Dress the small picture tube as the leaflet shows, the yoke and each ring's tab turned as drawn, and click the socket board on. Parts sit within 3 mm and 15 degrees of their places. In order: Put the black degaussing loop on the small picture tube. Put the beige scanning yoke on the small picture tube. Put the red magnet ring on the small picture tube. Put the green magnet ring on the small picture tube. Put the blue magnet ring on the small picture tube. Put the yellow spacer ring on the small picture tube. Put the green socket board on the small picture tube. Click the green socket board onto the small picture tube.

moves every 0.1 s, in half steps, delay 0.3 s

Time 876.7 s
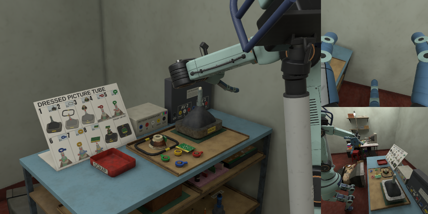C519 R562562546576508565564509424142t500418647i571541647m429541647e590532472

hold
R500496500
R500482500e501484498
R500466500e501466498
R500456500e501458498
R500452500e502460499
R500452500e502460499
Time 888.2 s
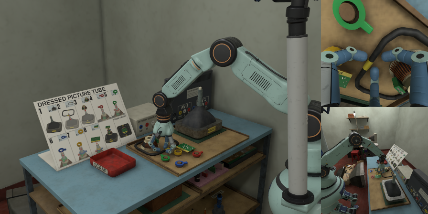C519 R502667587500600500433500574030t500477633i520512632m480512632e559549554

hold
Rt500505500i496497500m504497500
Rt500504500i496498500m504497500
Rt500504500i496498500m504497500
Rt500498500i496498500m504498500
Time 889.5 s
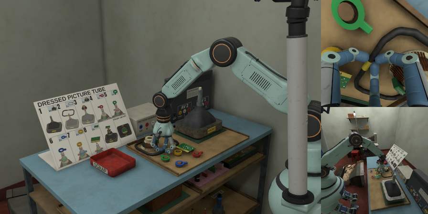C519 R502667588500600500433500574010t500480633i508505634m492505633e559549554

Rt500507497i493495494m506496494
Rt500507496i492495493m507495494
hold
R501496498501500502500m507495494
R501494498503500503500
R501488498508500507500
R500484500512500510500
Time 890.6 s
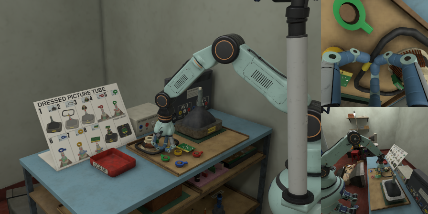C519 R502665587495600506433492574006t500482632i505505633m493505633e560545552

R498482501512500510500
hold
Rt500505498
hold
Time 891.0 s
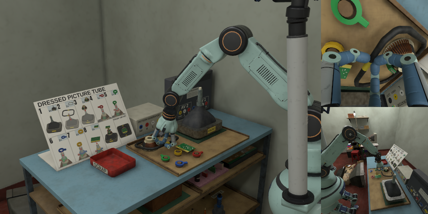C519 R501659588482596520435473571005t500483632i505505633m494505632e565536547

Rt500507496i490493491m509493492
Rt500515490i481487480m519488481
Rt500523482i474483465m526483466
Rt500524481i473482462m528482464
R500496500t500525481i472482462m528482463
R500480500
R502460501499500502500t500525480i472481461
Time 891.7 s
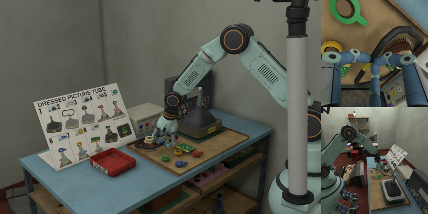C519 R501658588481596522436471571005t500483631i505505632m494505632e566536547

R507438504m528481462
R516422511502500501500
R525412520503500503500
R536406527505500506500m528481461
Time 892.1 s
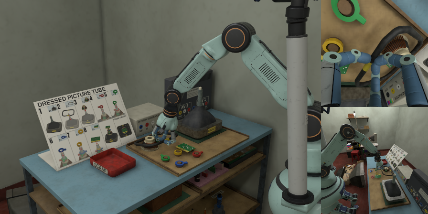C519 R501654588481596521436471571004t500484632i505506633m495506633e568533546

R544406529507500506500i472481460
R547404532507502504500
R548408535507502504500
R550412535507500506500
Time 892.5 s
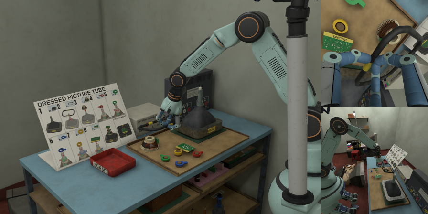C519 R506635592478595523437468570004t500484632i505506633m495506633e579524542

R557420539507500506500
R564426546507500506500
R573442550507500504500
R578454556507500504500
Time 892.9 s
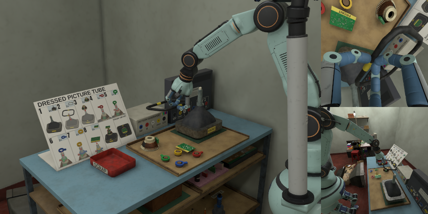C519 R517615599474593528438462569004t500484632i505506633m495506633e593515537

R585472560507502506500
R589490561505502506500
R583506559503500503500
R578522556504500501500
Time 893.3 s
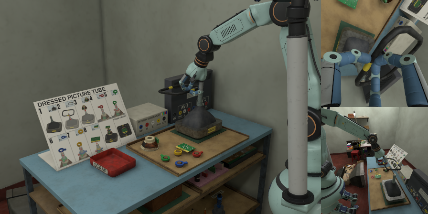C519 R532602610470590532440456567004t500484632i505506633m495506633e604510532

R561548542
R540570528
R519580512
R505576504
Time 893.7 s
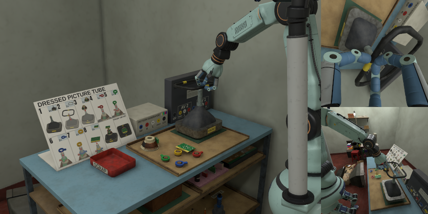C519 R551603623468588535442453566004t500484632i505506633m495506633e608510533

R500560500
R501542498
R501520498
R501506498
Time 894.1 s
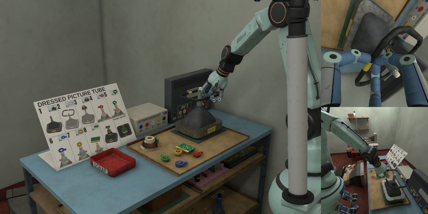C519 R556619627468588535442452566004t500484632i505506633m495506633e605513541

hold
hold
R499518502
R499540502501500498500
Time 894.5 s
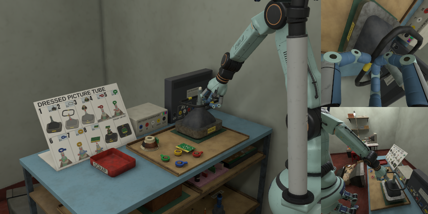C519 R557625627468588535442453566004t500484632i505506633m495506633e604514544

R499556504499502496500
R499562504499502496500
R500564500
R501560498
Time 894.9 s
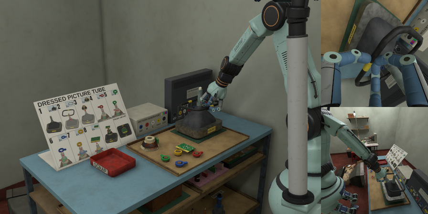C519 R557631627469588535441453566004t500484632i505506633m495506633e602516546

R500544500500500500500
R500530500
R500522500
R500520500
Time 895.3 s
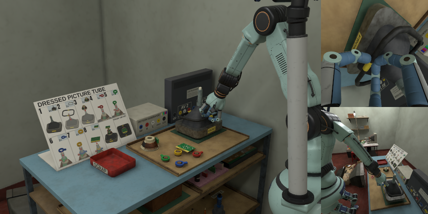C519 R557644627471589535441455567004t500484632i505506633m495506633e598521554

R500510500
hold
hold
hold
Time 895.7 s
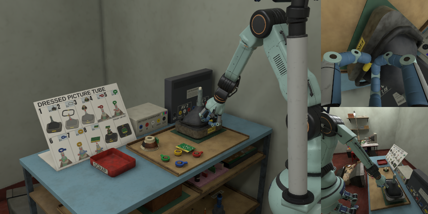C519 R557649627471589535441455567004t500484632i505506633m495506633e596524558

hold
R498498499
hold
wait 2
Rt500522482i474482465m526482466
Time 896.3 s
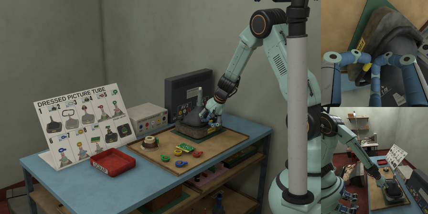C519 R556649627471589535441455567004t500484632i505506633m495506633e596524558

Rt500513491i487489482m514489483
Rt500501499i505500496m496500496
Rt500496501i512504499m489504499
Rm489503501
Rt500496502i509503502m491503502
Rt500499500i504502501m496501501
hold
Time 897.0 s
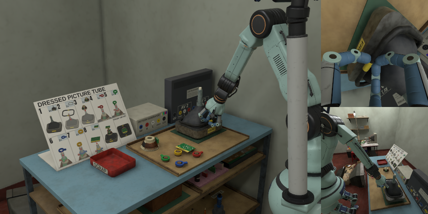C519 R556649627471589535441455567010t500483631i509507631m491507631e596524558

hold
R500502500
R504494495
R510476488
R515462485
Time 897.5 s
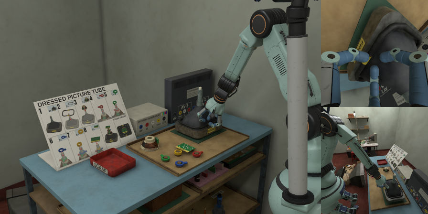C519 R556649627471589535441455567023t500480632i517510632m483509633e596524558

R515460484
R512472489
R506486495
hold
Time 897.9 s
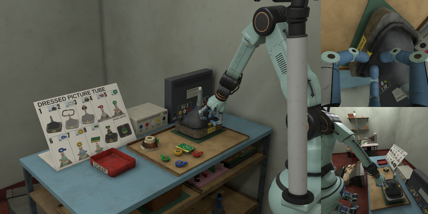C519 R558644625471589535441455567023t500480632i517510632m483509633e598521554

hold
R494478498499500498500t500494500i505503500m495503500
R488458497t500486502i514508504m486508504
R469456491499500496500t500486504
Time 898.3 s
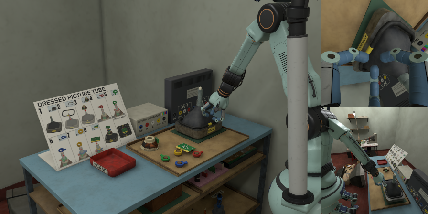C519 R560641624471589535441455567023t500480632i517510632m483509633e600518551

R447468483500498494500
R418486472503496497500i503502501
R398502464504494501500
R388512462502492507500
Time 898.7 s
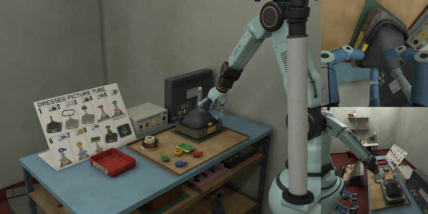C519 R556634623473590534440456567047t500468634i528516636m472515636e601516547

R386516461500492508500
R388518462494492505500
R386522463490490499500
R387528465478492483500
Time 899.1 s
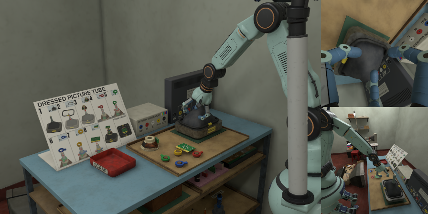C519 R535633616471589535437455563054t500465636i530518636m469517636e594518545

R392532469466494465500
R402534472462494458500
R415532476467494461500
R437526480478496475500
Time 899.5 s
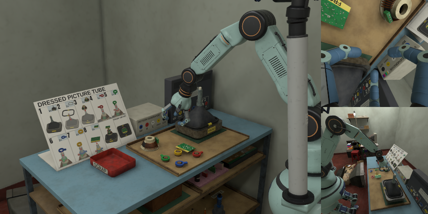C519 R511638608473593525432463563054t500465636i530518636m469517636e580526549

R458520486489500488500
R479510492497500497500
hold
R499500502
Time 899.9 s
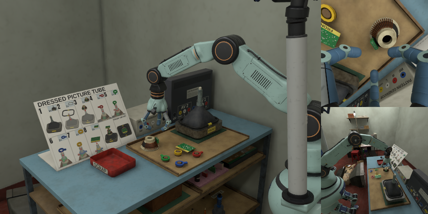C519 R493645602499600501424499565054t500465636i530518636m469517636e560549556

hold
R498502499
R483508493
R470520487
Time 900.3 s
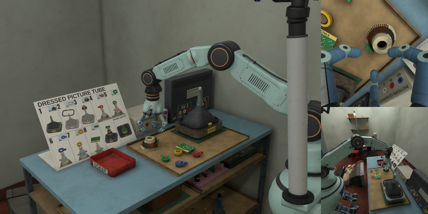C519 R490647601501600499424501565054t500465636i530518636m469517636e558553557

R476536489501500502500
R489548495
R498542499
R500532500
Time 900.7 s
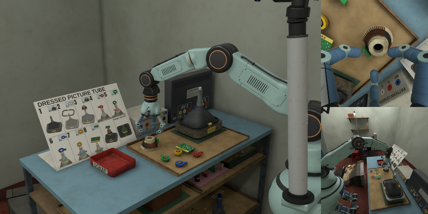C519 R487649599501600499424501565054t500465636i530518636m469517636e555556556

R500516500
hold
hold
R500500500
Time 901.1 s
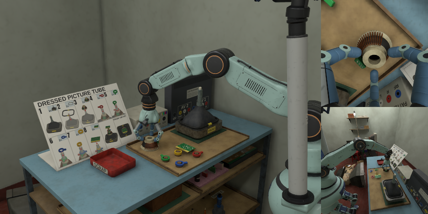C519 R486657599500600500424500565054t500465636i530518636m469517636e553560557

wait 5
Rt500512496i490494496m511494496
hold
Rt500502499i501500500m499501500
R500502500i499499500m500501500
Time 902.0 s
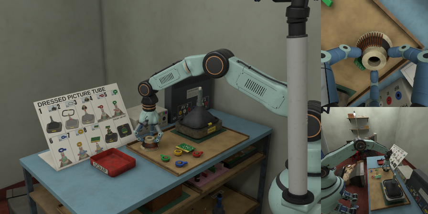C519 R486658599499600500424500565053t500465636i530518636m469517636e553560557

R502492501t500499499i498499499m502499499
R502476501t500503496i495497495m505497495
R509452505503504505500t500505496i494496494m506497495
R518434511509510513500t500509497i490494495m509495495
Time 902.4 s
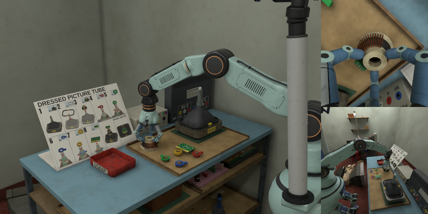C519 R486658599499600500424500565043t500470634i526515635m474515635e553560557

R516452509507508510500
R507482504t500499502i502501503m497501503
R499502502500502500500t500502500i497498500m504498500
Rt500498502i504502503m497502503
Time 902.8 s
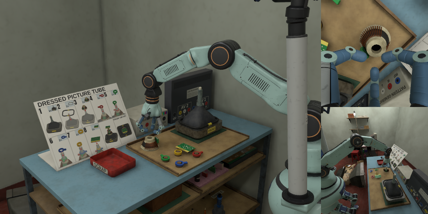C519 R488647600494600504427493568026t500478630i518510629m482510629e558551555

R500500500500500500500
Ri503502502
R500500500
R498500499t500492500i507504500m492504500
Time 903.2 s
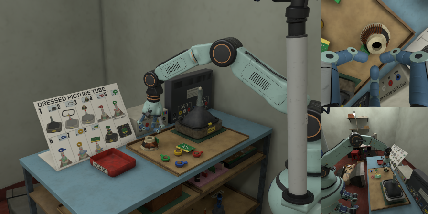C519 R488647601493600504428492569025t500478632i518510631m483510631e559549555

R495502496499496498500t500488504i511507504m489506504
R491502495496492493500t500490503
R489504495495490490500
R489508495496492493500
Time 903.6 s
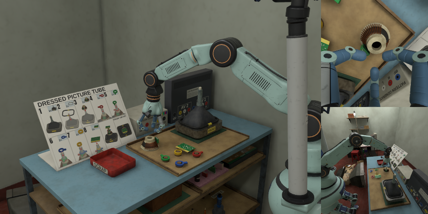C519 R488647601493600504428492569037t500472633i523513632m477513632e559549555

R493524496497494495500i501500501m499501501
R497534497499496498500
R499540498t500500501
R498536499
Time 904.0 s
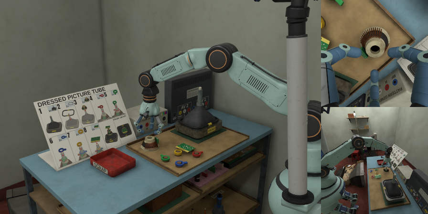C519 R486648599499600501423499564053t500465636i530518636m470517636e556555556

R500532500
R500522500
R500512500
hold
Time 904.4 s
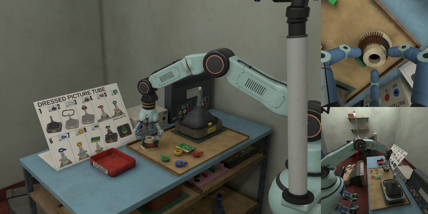C519 R486657599500600500422500563054t500465637i531518637m470518637e553559557

hold
Ri498499497m502499497
Rt500512496i490494496m510494496
Ri490494497
Rt500501499i497499500m502498500
Rt500501499i497498499m502498499
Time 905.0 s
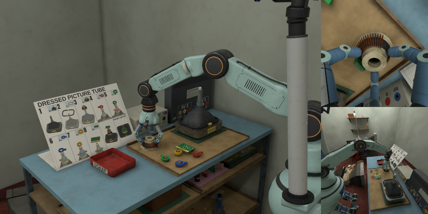C519 R486659599500600500422500563053t500465637i530517636m470518636e553561557

Ri497498498
Rm502499499
R502490501
R502472501
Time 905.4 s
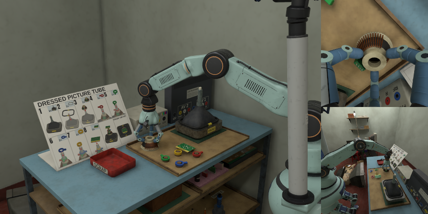C519 R486658599500600500422500563046t500468635i527516635m473515635e553561557

R511448505504506507500t500503496i496498496m504498496
R526428512510514517500t500505496i494497496m505497496
R533428514514520525500t500505497m505497497
R523458509510516517500t500502500i499500500m501500500
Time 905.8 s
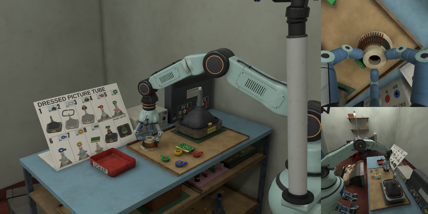C519 R486656599500600500422500563043t500470635i525514634m475515634e554559557

R507488504504506507500t500507498i494496497m507496497
Rt500512495i487492492m513492492
Rt500501502i500500503m499500503
Rt500500501i499499502m501499502
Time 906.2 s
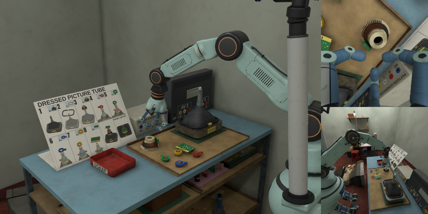C519 R491643601487599509431484571032t500475631i520512630m480512630e564542553

Rt500490504i511506506m489506506
R493506496497496495500t500486505i515509507m485509507
R483512493493490488500t500486505
R478518489490486483500
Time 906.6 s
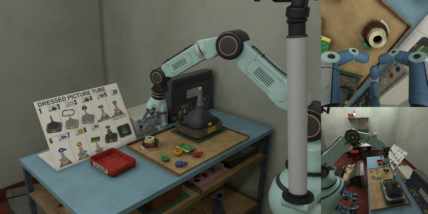C519 R491643602486599509431483571021t500480631i515509630m484509630e564542553

R478520490490486483500
R484528491493488488500t500499501
R491538495496492493500
R497542497
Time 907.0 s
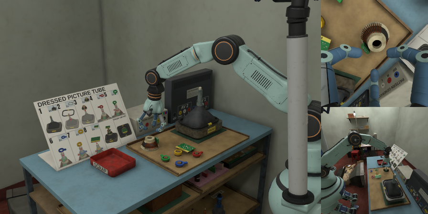C519 R488645600493600504426492567052t500465636i529517637m471517637e559548555

R498540499498500499500
R500534500
R500528500500500500500
R500514500
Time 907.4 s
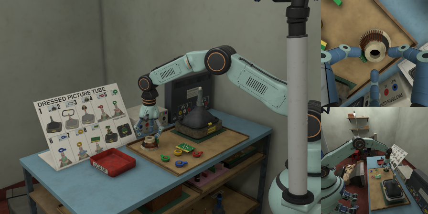C519 R486653599500600500422499562054t500465637i530518637m470518637e554557556

hold
R500500500
hold
Rt500502498i497498495m503498495
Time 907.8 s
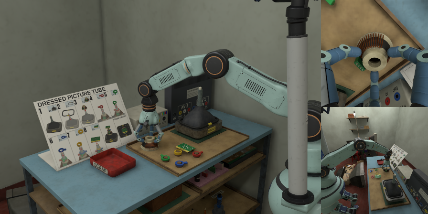C519 R486659599500600500422500563054t500464637i530518637m470518637e553560557

Rt500512496i490494496m510494496
Rt500512496
Rt500501499i498498500m502499500
Rt500500498i497498498m503498498
hold
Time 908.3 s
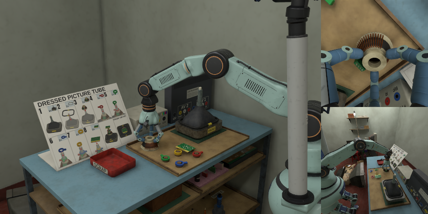C519 R486658599500600500422500563045t500470635i527516634m473515634e553560557

hold
Ri497499499
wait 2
Rt500503498i495498496m503499497
Rt500505498i494497496m505498497
